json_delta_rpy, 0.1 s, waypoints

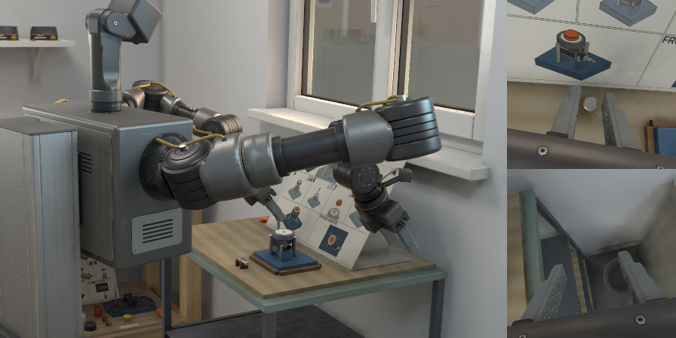R 531 -389 147, 59 -17 -79, -27 -96 0, 60. L 644 89 86, 58 -25 -77, -40 -92 0, 25. Base. Camera -767 -1285 631, 68 71 -21, 73 -69 2

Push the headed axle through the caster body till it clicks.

{"right": {"position": {"x": -0.1, "y": 0.1, "z": -0.1}}, "left": {"position": {"x": -0.4, "y": -0.4, "z": 0.6}, "rotation": {"roll": 0.4, "pitch": 0.0, "yaw": 0.0}}, "base": {"forward": 0.0, "left": 0.0, "turn_left": 0.1}}
